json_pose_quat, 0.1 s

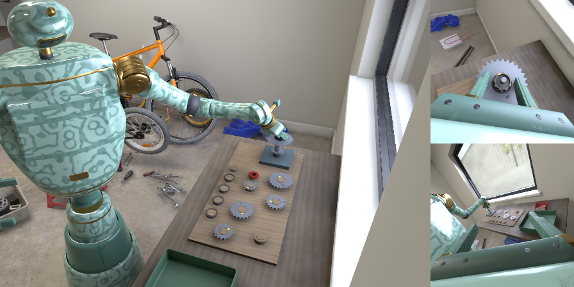R 401 -154 352, 7 99 -7, 98 -9 -19, 110. L 155 796 139, -17 65 -74, 98 20 -5, 52. Base. Camera 1153 25 919, -75 35 -56, 43 90 0
{"right": {"position": [0.401, -0.154, 0.352], "rotation": [0.510, -0.581, -0.443, -0.453], "gripper": 0.110}, "left": {"position": [0.155, 0.796, 0.139], "rotation": [0.292, -0.598, -0.716, -0.211], "gripper": 0.052}, "base": [0.000, 0.000, 0.000]}

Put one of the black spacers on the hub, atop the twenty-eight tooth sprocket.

{"right": {"position": [0.402, -0.153, 0.351]}, "left": {"position": [0.156, 0.797, 0.137], "rotation": [0.292, -0.599, -0.716, -0.209], "gripper": 0.058}}
